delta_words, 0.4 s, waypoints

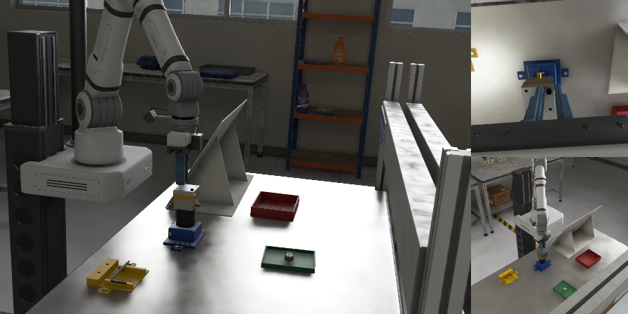R -109 400 1300, 0 100 0, 19 0 98, 16. Base. Camera 1349, 1 25 97, 100 -5 0

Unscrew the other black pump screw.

R up 1 cw 21
